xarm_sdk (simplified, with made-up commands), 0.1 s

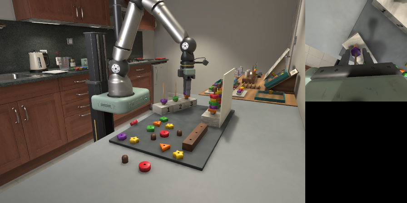R 447 19 85, 0 0 -100, 57 -82 0, 39. Base. Camera 761 -892 314, -47 84 -28, 87 49 -2
arm.set_servo_cartesian([447.1, 18.6, 84.6, 179.9, -0.1, 34.5])
arm.set_gripper_position(303)
base.move(0.0, 0.0, 0.0)

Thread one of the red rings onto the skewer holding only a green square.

arm.set_servo_cartesian([447.1, 18.6, 98.6, 179.9, 0.0, 34.0])
